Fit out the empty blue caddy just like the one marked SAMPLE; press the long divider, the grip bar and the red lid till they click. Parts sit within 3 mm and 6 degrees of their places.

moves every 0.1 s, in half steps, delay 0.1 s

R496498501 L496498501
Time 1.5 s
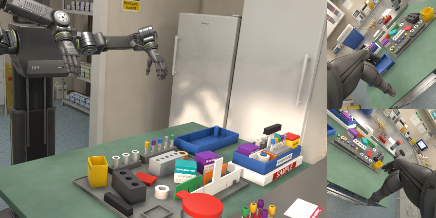C516 R418562569500600500562500422081t513490603i518589604m503590605r489590602l476588586e334499561 L493570634500600500438500578081t513510603i518411604m503410605r489410602l476412586e470541726

hold
Ri501500500r500491501l500498501
Rm501500500r500464495l502480506
Ri502500500m502500500r502447473l505455497
Rr502458456l506449473
Rr502481463l503469461
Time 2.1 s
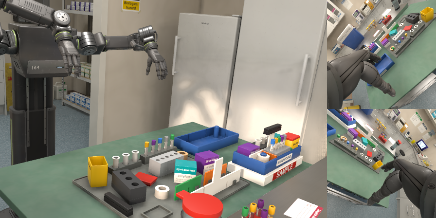C516 R418562569500600500562500422081t513490603i519589604m505590605r490542586l479553589e334499561 L493570634500600500438500578081t513510603i518411604m503410605r489410602l476412586e470541726

Rl501490471
Rl500500487
Rr500500496l501500495
B501500503
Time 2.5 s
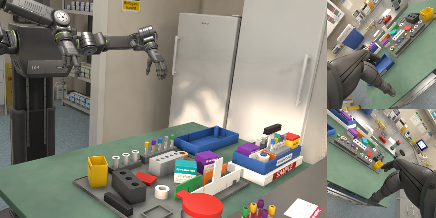C516 R418562569500600500562500422081t513489603i520589604m505590605r491533559l482532553e334499561 L493570634500600500438500578081t513510603i518411604m503410605r489410602l476412586e470541726

Rr500500498 B504502510
B509504521
B514506533
B518507544
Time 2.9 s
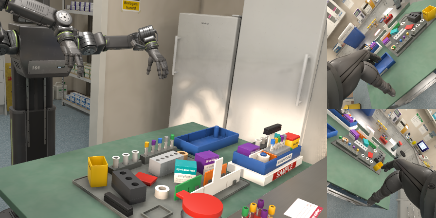C516 R421562570500600500565500424081t513489603i520589604m505590605r491533556l482532550e338499560 L495569637500600500435500576081t513510603i518411604m503410605r489410602l476412586e470541729

B522509553
B525511561
B528513569
B530514575
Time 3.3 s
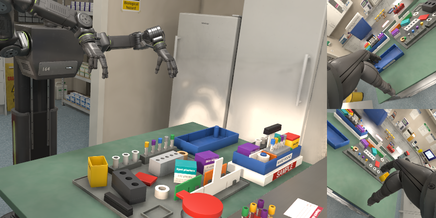C516 R447562578500600500576500436081t513489603i520589604m505590605r491533556l482532550e370499554 L508570657500600500424500564081t513510603i518411604m503410605r489410602l476412586e467541745

B533515580
B534515583
B534516585
B534516585
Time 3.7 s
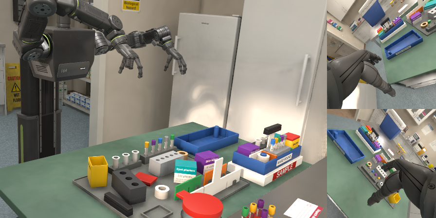C516 R474562594500600500588500452081t513489603i520589604m505590605r491533556l482532550e400499554 L519570683500600500412500548081t513510603i518411604m503410605r489410602l476412586e462541759

B534516583
R496498501 B532515580
B530514576
B528512570
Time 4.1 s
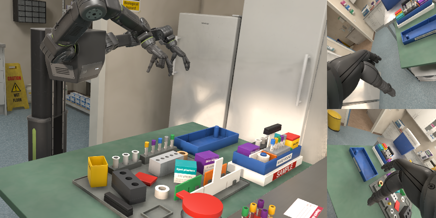C516 R502562619500600500597500474081t513489603i520589604m505590605r491533556l482532550e439499562 L524570716500600500403500526081t513510603i518411604m503410605r489410602l476412586e451542776

B526511563
B522510554
B518508545
B514506535
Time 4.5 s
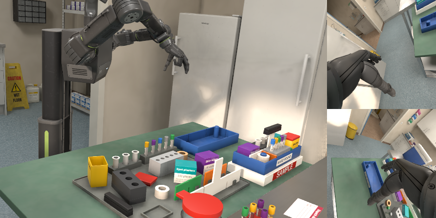C516 R521562644500600500600500494081t513489603i520589604m505590605r491533556l482532550e471499578 L523570744500600500400500506081t513510603i518411604m503410605r489410602l476412586e438542789

B510504524
B506502512
hold
hold
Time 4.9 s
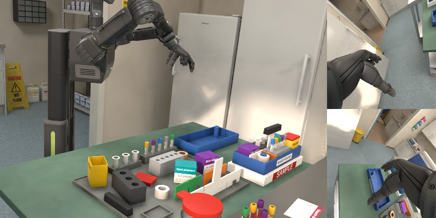C516 R525562653500600500600500500081t513489603i520589604m505590605r491533556l482532550e478499582 L521570752500600500400500500081t513510603i518411604m503410605r489410602l476412586e435542791

hold
hold
hold
hold
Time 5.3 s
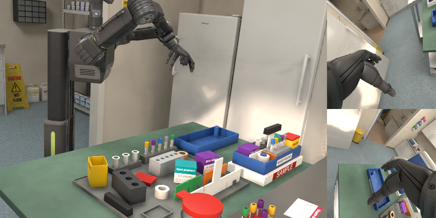C516 R525562652500600500600500500081t513489603i520589604m505590605r491533556l482532550e478499582 L521570751500600500400500500081t513510603i518411604m503410605r489410602l476412586e435542791

hold
hold
hold
R496502501507504502500
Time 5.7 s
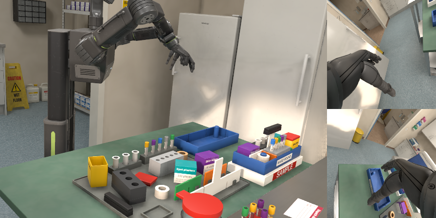C516 R525562652500600500600500500081t513489603i520589604m505590605r491533556l482532550e478499582 L521570752500600500400500500081t513510603i518411604m503410605r489410602l476412586e435541791

R494506508520512511500e504508493
R489512520542524523500e504516484
R486512531568540538500e505524474
R486506544593560553500e505534461
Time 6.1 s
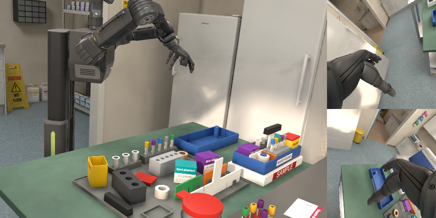C516 R524563654496600508600505495081t513489603i520589604m505590605r491533556l482532550e478500581 L521570752500600500400500500081t513510603i518411604m503410605r489410602l476412586e435541791

R493490552617582571500e504544451
R512466555639604588500e504554443
R542436544657626607500e499562434
R588408513673648626500e493572427
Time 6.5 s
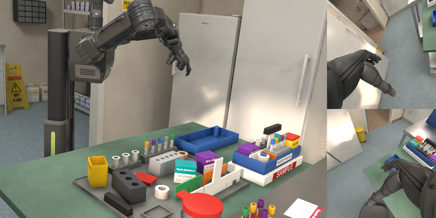C516 R522563663479575562585545473081t513489603i520589604m505590605r491533556l482532550e479505574 L521570752500600500400500500081t513510603i518411604m503410605r489410602l476412586e435541791

R637392461690664646500e487580422
R684396389705676660500
R716422302718684669500
R723472214730686667500r500501500
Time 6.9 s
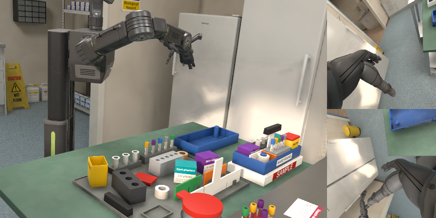C516 R540545664529490595513599506081t513489603i520589604m505590605r491533556l482532550e478516563 L521570752500600500400500500081t513510603i518411604m503410605r489410602l476412586e435542791

R702526141736686653500
R657570096733684629500e449572434
R598596082718680602500e450556446
R538608096698674576500e451540456
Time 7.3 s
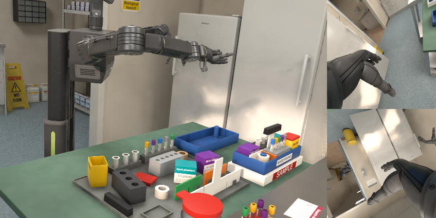C516 R578545607599500484516514598081t513489603i520589604m505590605r492534556l482532550e469531549 L521570751500600500400500500081t513510603i518411604m503410605r489410602l476412586e435542791

R484612131680668557500e454530464
R441612177661658544500e458520471
R410610228644648534500e463518475
R393602282627636527500e469514480
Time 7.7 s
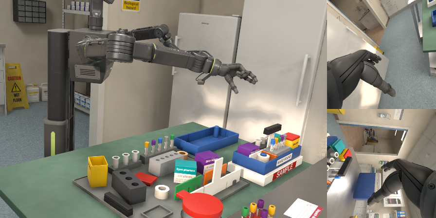C516 R579562555558561446582462544081t513489603i520589604m505590605r492534556l482532550e464534545 L521570751500600500400500500081t513510603i518411604m503410605r489410602l476412586e435542791

R389592331611622521500e472514483
R396578377593604516500e475512487
R411560412572584512500e480510489
R430544442553564509500
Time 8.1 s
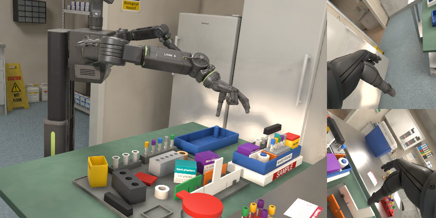C516 R562578526517594472588473461081t513489603i520589604m505590605r492534556l482532550e458536541 L521570751500600500400500500081t513510603i518411604m503410605r489410602l476412586e435542791

R452526464535542506500
hold
R488504493
hold
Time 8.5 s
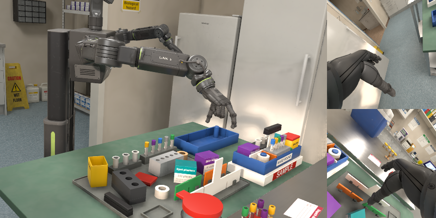C516 R553584519508599493573489433081t513489603i520589604m505590605r492534556l482532550e456538540 L521570751500600500400500500081t513510603i518411604m503410605r489410602l476412586e435541791

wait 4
R496496501
hold
hold
R496498501
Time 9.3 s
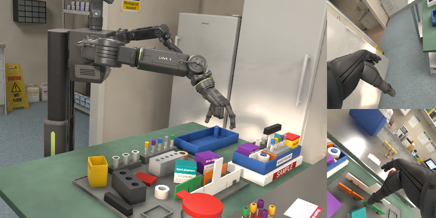C516 R553584519508599493573490432081t513489603i520589604m505590605r492534556l482532550e456538540 L521570751500600500400500500081t513510603i518411604m503410605r489410602l476412586e435541791

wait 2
R496500501 L498500501
R496508501e502508501 L498510501e502510499
R498524501e503524503 L498526501e502526499
R498544501e505544503 L498544501e502546499
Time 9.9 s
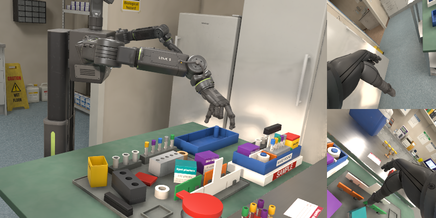C516 R552585519508599493573490432081t513489603i520589604m505590605r492534556l482532550e456538540 L521570751500600500400500500081t513510603i518411604m503410605r489410602l476412586e435542791

R498558501e505560503 L498558501e502558499
R498564501e502566501 L498564501e502564499
R498560501e502562501 L498560501e502560499
R498544501e502548501 L496544501e502548501
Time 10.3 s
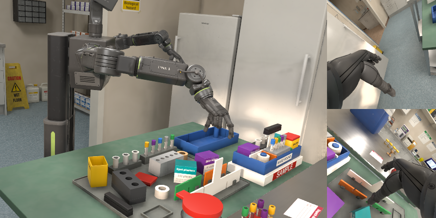C516 R553594519507599493573490432081t513489603i520589604m505590605r492534556l482532550e456545540 L522579751500600500400500500081t513510603i518411604m503410605r489410602l476412586e435549791

L496526501
hold
hold
hold
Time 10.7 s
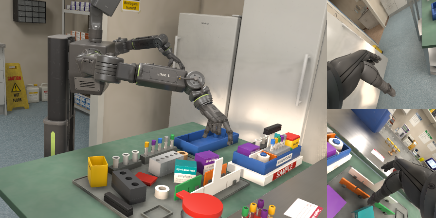C516 R553598519508599493573490432081t513489603i520589604m505590605r492534556l482532550e456551540 L521583751500600500400500500081t513510603i518411604m503410605r489410602l476412586e435556791

hold
R496526499t500502501i500496501m500498500
R496554499t500507501i500490501m500493500
R496580499501502502500t500511501i500486501m500488500
R498592501t500512501i500488500m500488500
